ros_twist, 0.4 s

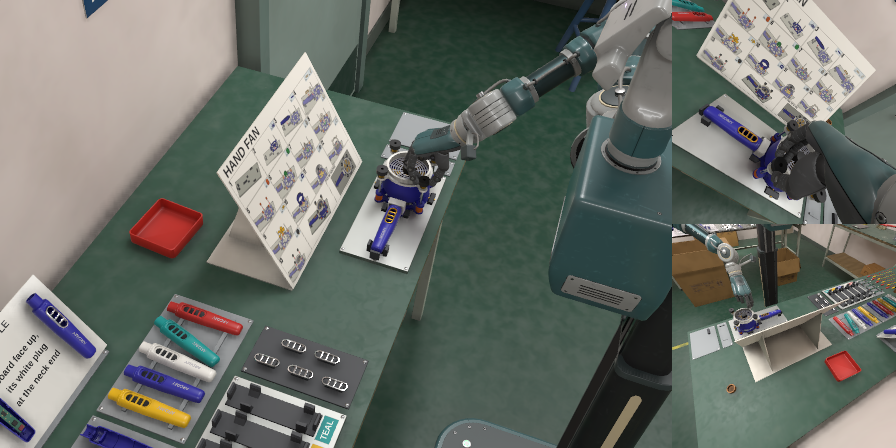R 375 -315 859, -1 -1 -100, 100 1 -1, 18, tips 15 30 125, 24 63 126, 6 64 125, -10 43 56, -22 42 51. Base. Camera 181 906 1963, 21 -66 -72, -94 -35 5

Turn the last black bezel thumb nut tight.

twist: {linear: {x: 0.001, y: 0.000, z: 0.000}, angular: {x: -0.01, y: -0.01, z: -0.01}}
gripper: {position: 0.003}
thumb: {thumb_x: -0.002, thumb_y: -0.005, thumb_z: 0.000}
index: {index_x: 0.000, index_y: 0.000, index_z: 0.000}
middle: {middle_x: 0.000, middle_y: 0.000, middle_z: 0.000}
ring: {ring_x: 0.000, ring_y: 0.000, ring_z: 0.000}
little: {little_x: 0.000, little_y: 0.000, little_z: 0.000}
cmd_vel: {linear: {x: 0.000, y: 0.000}, angular: {z: 0.000}}
